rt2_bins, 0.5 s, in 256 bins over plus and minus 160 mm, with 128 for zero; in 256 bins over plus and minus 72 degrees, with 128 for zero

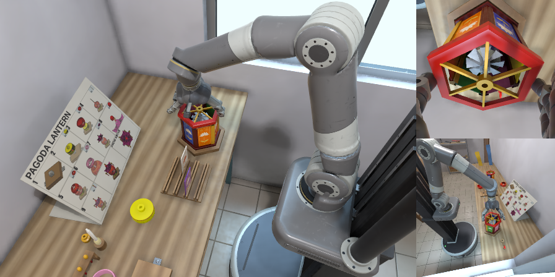R 524 -159 172, 4 -30 -95, 99 12 0, 136, tips 0 -82 176, 30 103 173, 0 78 179, -30 95 176. Base. Camera 190 511 970, 25 -55 -79, -92 -38 -2

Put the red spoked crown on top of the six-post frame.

0 128 128 114 128 128 128 52 128 128 128 128 128 128 128 128 128 128 128 128 128 128 128
